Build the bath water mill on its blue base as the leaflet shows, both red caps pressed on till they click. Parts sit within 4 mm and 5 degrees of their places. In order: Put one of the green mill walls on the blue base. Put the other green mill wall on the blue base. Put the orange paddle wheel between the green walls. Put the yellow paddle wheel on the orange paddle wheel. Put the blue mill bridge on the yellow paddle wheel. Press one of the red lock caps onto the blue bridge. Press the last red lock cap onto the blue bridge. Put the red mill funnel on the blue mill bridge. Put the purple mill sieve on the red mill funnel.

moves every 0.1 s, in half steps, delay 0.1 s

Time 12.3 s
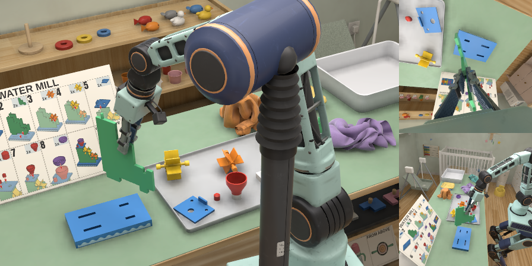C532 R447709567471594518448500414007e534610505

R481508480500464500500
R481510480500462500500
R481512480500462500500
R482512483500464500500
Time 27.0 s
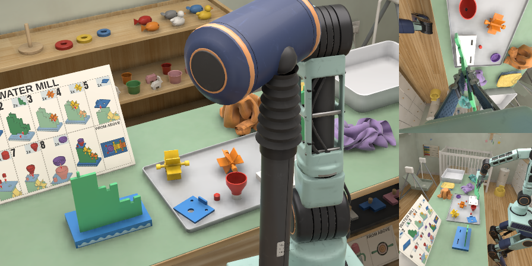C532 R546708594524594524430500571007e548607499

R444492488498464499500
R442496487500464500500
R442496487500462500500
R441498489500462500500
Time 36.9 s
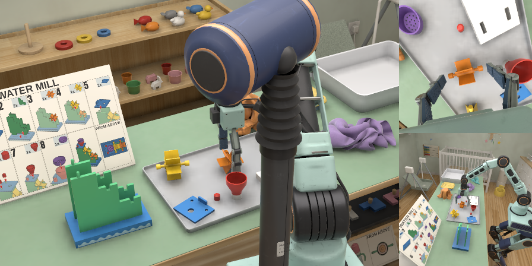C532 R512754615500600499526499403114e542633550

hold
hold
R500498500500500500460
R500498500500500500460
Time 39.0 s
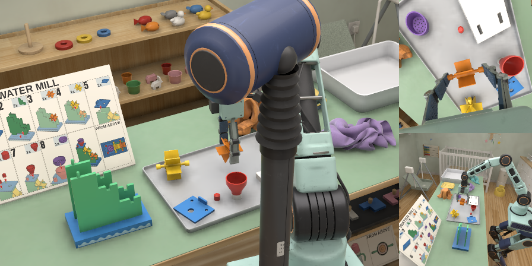C532 R510744613500600499526499403092e542628545

R439478455501496498500
R427474447500496500500
R423472443499494502500
R422472440498494499500
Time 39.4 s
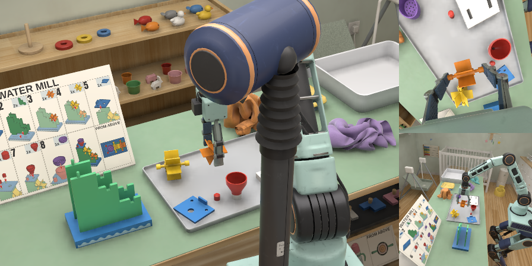C532 R496739603500600500529500404092e537624538

R420474439498494499500
R421474442499494502500
R421472442499494502500
R421472442500494500500
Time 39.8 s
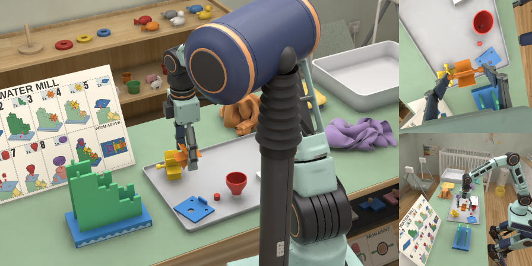C532 R479733590500600500533500406092e531621532

R423474443500494500500
R421472442
R423472443499496502500
R429478448500494500500
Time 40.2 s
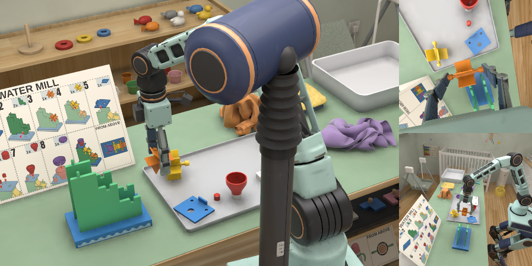C532 R463727579500600500536500407092e526621529

R439486455500494500500
R450498464
R466510473
R482524487
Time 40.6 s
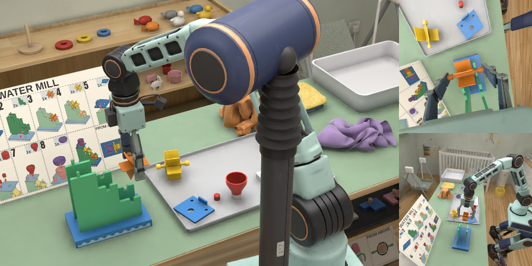C532 R449725568501600500540500408092e519622527

R495536498
R500538500
R500530500
R500516500
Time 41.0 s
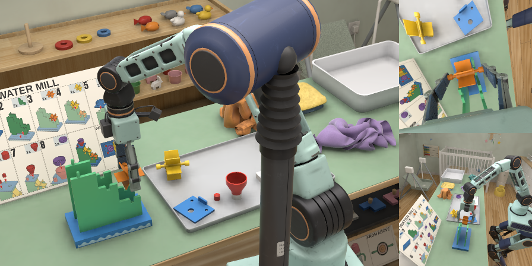C532 R447732567500600500540500408092e517624529

hold
hold
hold
R495512498
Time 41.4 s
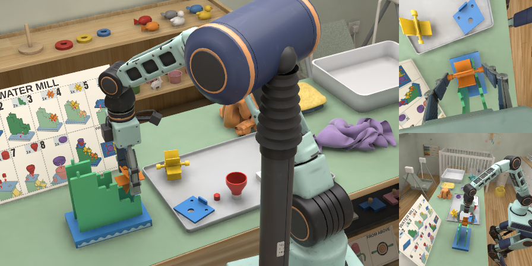C532 R447733567500600500540500408092e517624529

R489524495
R490532498
R496534500
R500536500
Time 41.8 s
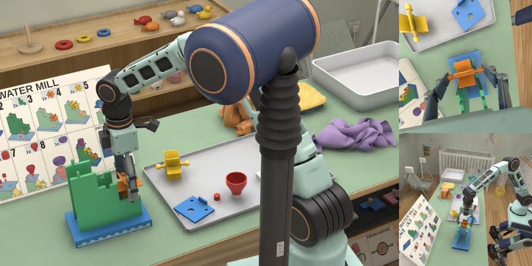C532 R446739567501600500540500408092e515626530

R500532500
R500526500
R500518500
hold
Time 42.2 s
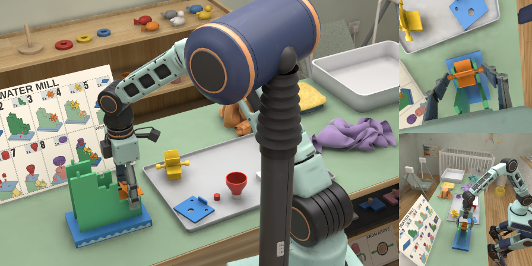C532 R446746567500600500540500408092e513629533

hold
hold
R500502500500500500522
hold
hold
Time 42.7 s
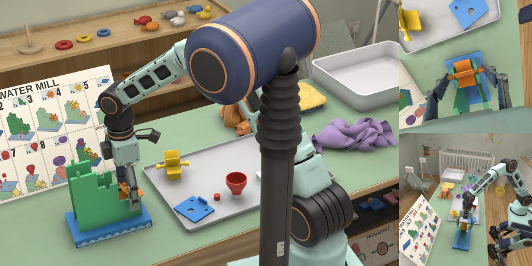C532 R446746567500600500540500408093e513629533

hold
hold
hold
R500488500
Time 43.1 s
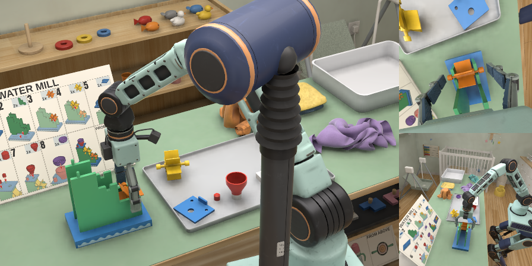C532 R446746567500600500540500408114e513629533

R500470500
R503460503500498500500
R507462510500494500500
R512470521500486500500
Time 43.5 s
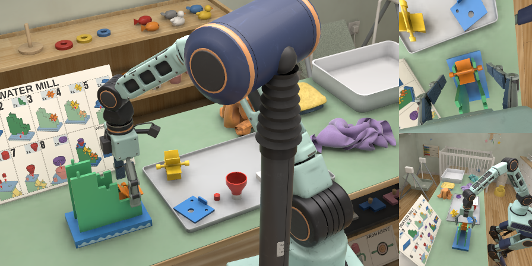C532 R446739567500600500541500409114e515626531

R518478532500474500500
R522488539500466500500
R527492543501464498500
R527494543501464498500
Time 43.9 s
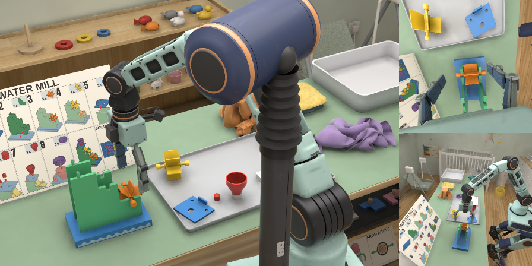C532 R450735573500600500556500417114e518626533

R525494542500464500500
R527496543500464500500
R527496543500464500500
R525496542500464500500
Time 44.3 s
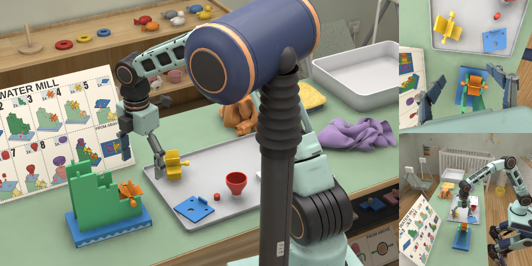C532 R456734584500600500579500439114e524628539

R525496542501464498500
R525496542501464498500
R525498542500464500500
R527500543500466500500
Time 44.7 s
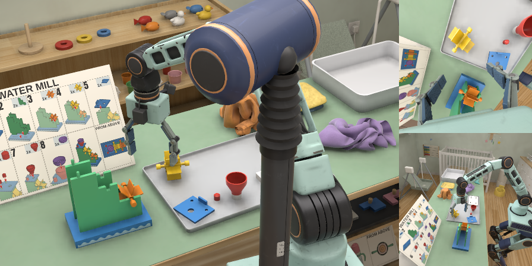C532 R461733592500600500592500460114e526630543

R527502543500466500500
R525508542500464500500
R526512540500464500500
R523520537501464498500
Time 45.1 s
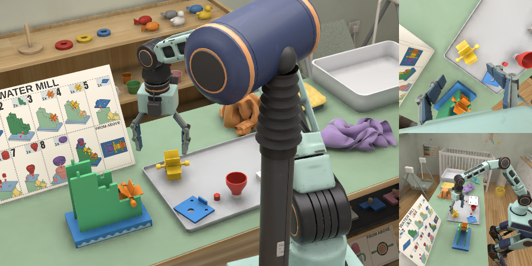C532 R467734602500600500600500490114e531634549

R518530532503464499500
R513534524502470501500
R508532512500482500500
R502522505500492500500
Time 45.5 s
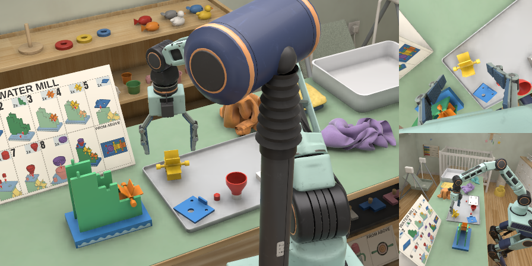C532 R471740608500600500599500513114e533638553

hold
R500502500
hold
hold
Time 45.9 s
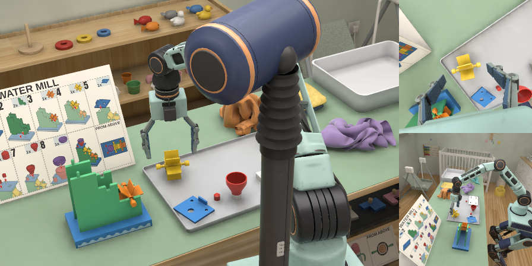C532 R471743609500600500599500517114e533640555

R503518499
R503534499498498499500
R502542501
R499538502
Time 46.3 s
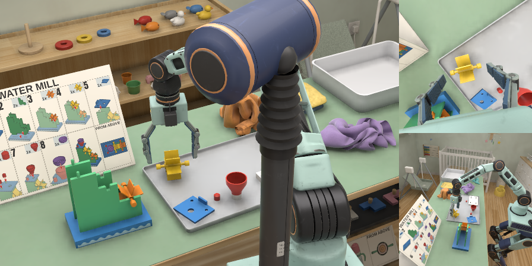C532 R472747609500600499598500518114e533641556

R500530500
R500522500
R500512500
hold
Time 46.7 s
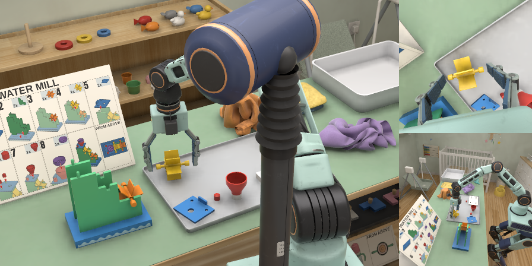C532 R472754609500600499598500518114e532644558

hold
R500500500500500500460
R500500500500500500460
R500500500500500500460
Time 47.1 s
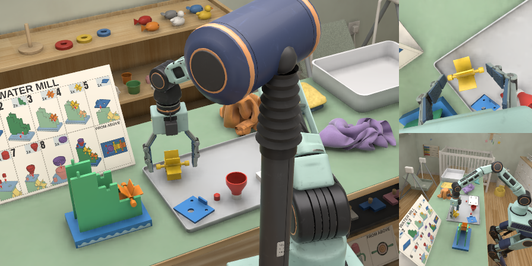C532 R472754609500600499598500518107e532644558

R500500500500500500460
R500500500499500502490
R500500500500500500490
R500496500500500500490
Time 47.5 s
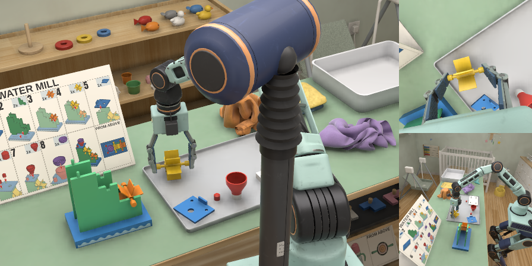C532 R472754609500600499598501518092e532644558

R500482500
R500466500
R500456500
R500456500
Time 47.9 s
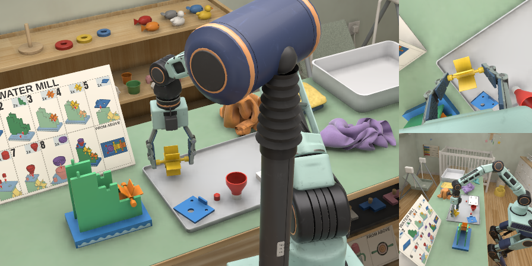C532 R472749609500600499598501518092e532643557

R500472500
R500490500
R500500500
hold
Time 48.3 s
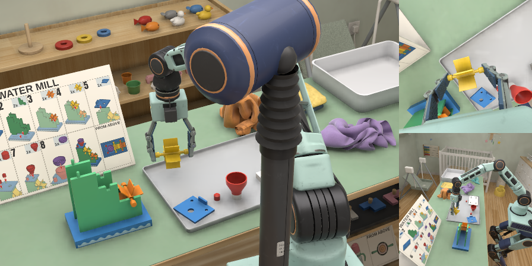C532 R472744609500600499598500518092e533640555

R500498500500502500500
R497482497500508500500
R493462492500514500500
R486450483500522500500
R479448473500532500500
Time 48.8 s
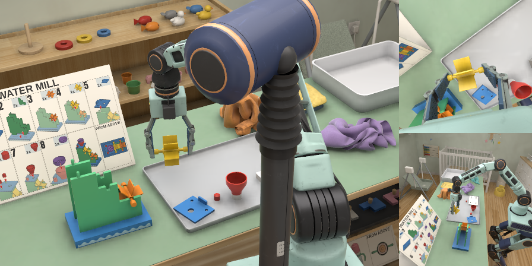C532 R471738608500600499600500510092e532637552

R473454463500536500500
R468460459500536500500
R465464456500536500500
R464468453500536500500
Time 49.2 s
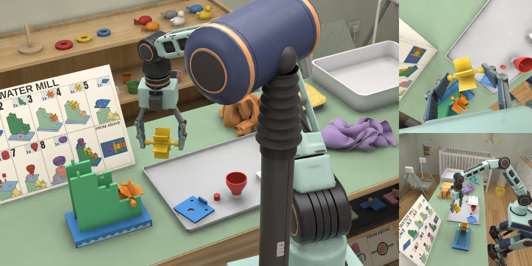C532 R465729601499600500599501486092e530632547

R463472452500536500500
R461474451498536499500
R461474451498536499500
R461474451499534502500
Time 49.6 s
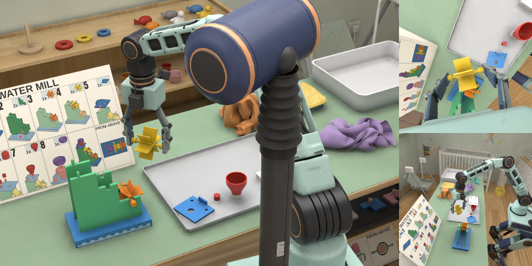C532 R457723590500600500591500459092e525628540

R461474451499534502500
R461474451500536500500
R461474451500536500500
R463476452500536500500
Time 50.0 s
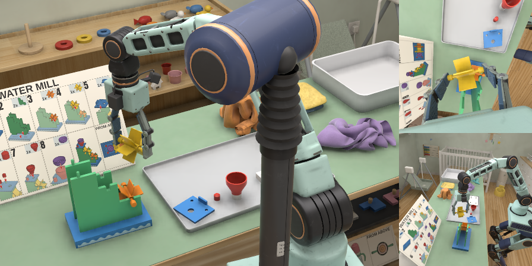C532 R447716578500600500574500433092e520625533

R463476452500536500500
R461476451500536500500
R463478452500534500500
R465486456497532501500
